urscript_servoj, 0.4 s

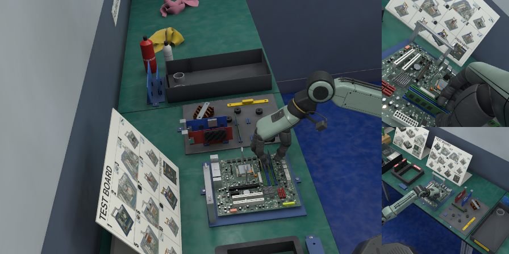R joints 3 -7 114 8 -67 -13, 538 19 49, 6 -1 -100, 98 16 6, 14, tips 19 40 148, 30 73 150, 8 73 149, -14 48 77. Torso joints 709. Base. Camera 490 1070 991, 20 -77 -61, -98 -16 -12
servoj([0.0559, -0.1186, 1.9883, 0.1395, -1.1756, -0.2339])
rq_move(224)
set_thumb([0.019, 0.040, 0.148])
set_index([0.030, 0.073, 0.150])
set_middle([0.008, 0.073, 0.149])
set_ring([-0.014, 0.048, 0.077])
set_torso([0.709])
set_base([0.000, 0.000, 0.0000])

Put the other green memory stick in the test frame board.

servoj([0.1448, -0.0215, 2.0533, 0.1926, -1.3600, -0.2980])
set_thumb([0.019, 0.039, 0.148])
set_middle([0.008, 0.072, 0.149])
set_ring([-0.014, 0.048, 0.079])
